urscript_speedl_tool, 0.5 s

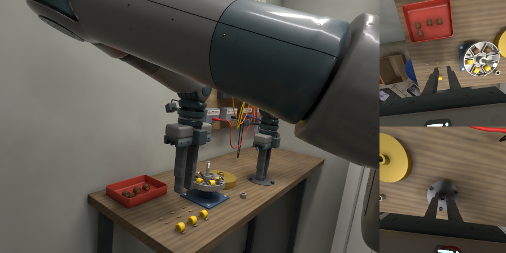R 305 333 932, 0 100 0, 64 0 76, 24. L 10 273 634, -1 100 0, 64 0 76, 27. Base. Camera 349, 2 18 98, 100 -9 0

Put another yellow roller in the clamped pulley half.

speedl(in_tool([0.000, 0.000, 0.000, 0.00, 0.00, 0.00]), a=5) # right
rq_move(255) # right
speedl(in_tool([-0.061, 0.028, 0.046, 0.00, 0.00, 0.00]), a=5) # left
rq_move(201) # left
set_base([0.000, 0.000, 0.000])
